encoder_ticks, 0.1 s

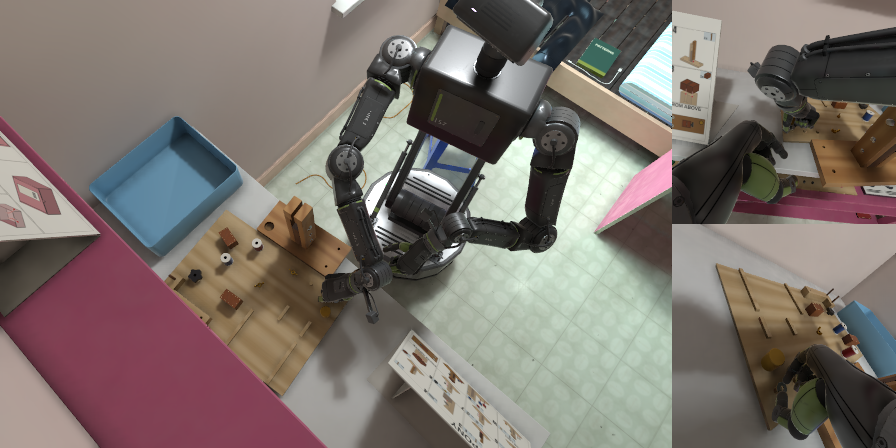R joints 78 1 -104 50 54 -85 114, 613 -78 21, 0 0 -100, 57 -82 0, 4, tips 17 32 107, 18 59 108, 7 43 68, -10 41 61, -21 40 55. L joints 24 25 -43 121 19 -65 80, 453 -10 109, 9 -70 -71, -99 -14 1, 15, tips 15 -25 124, 15 -68 125, 7 -43 74, -10 -40 66, -21 -39 59. Torso joints 403. Base. Camera 825 35 1261, -32 -17 -93, -50 87 1
2935,2058,867,2622,2662,1083,3344,4,17,32,107,18,59,108,7,43,68,-10,41,61,-21,40,55,2317,2328,1561,3425,2263,1305,2960,15,15,-25,124,15,-68,125,7,-43,74,-10,-40,66,-21,-39,59,403,0,0,2048

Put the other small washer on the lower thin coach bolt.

2948,2067,875,2643,2666,1067,3343,1,17,34,105,18,56,106,7,43,68,-10,41,61,-21,39,55,2316,2328,1561,3426,2263,1305,2960,14,15,-25,124,15,-67,125,7,-43,74,-10,-40,66,-22,-39,58,403,0,0,2048
